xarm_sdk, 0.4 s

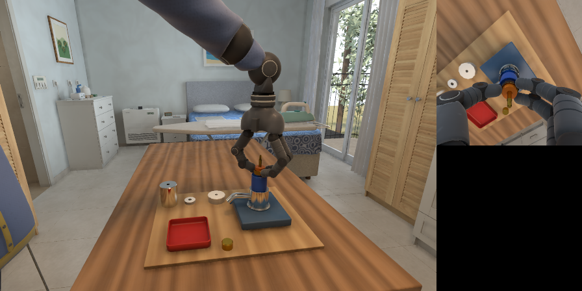R 837 89 953, 0 0 -100, 81 -58 0, 21, tips 0 -24 158, 15 20 160, -15 19 160. Base. Camera 699 -468 1197, 5 96 -28, 100 -5 -1
arm.set_servo_cartesian([836.9, 89.2, 953.0, -179.9, 0.1, 54.2])
arm.set_gripper_position(120)
arm.move_thumb(0.0, -24.4, 158.0)
arm.move_index(15.2, 19.9, 159.6)
arm.move_middle(-15.2, 19.3, 160.0)
base.move(0.0, 0.0, 0.0)

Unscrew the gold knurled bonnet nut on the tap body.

arm.set_servo_cartesian([836.2, 88.1, 953.3, -179.8, 0.0, 50.4])
arm.set_gripper_position(145)
arm.move_thumb(0.0, -27.9, 158.4)
arm.move_index(15.2, 23.0, 159.9)
arm.move_middle(-15.2, 22.6, 160.4)
